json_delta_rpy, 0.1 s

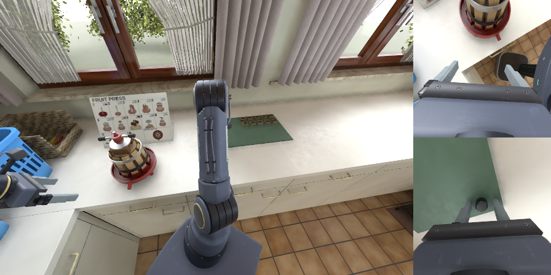R 281 -587 24, 0 0 -100, -42 91 0, 51. L 523 13 217, 3 -42 -91, -100 -8 0, 110. Base. Head -59 46. Camera 14 -70 664, 36 -59 -72, -86 -52 0

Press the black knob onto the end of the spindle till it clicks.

{"right": {"position": {"x": -0.3, "y": -0.1, "z": 0.0}, "rotation": {"roll": 0.0, "pitch": 0.0, "yaw": -0.2}, "grip": 0.10}}
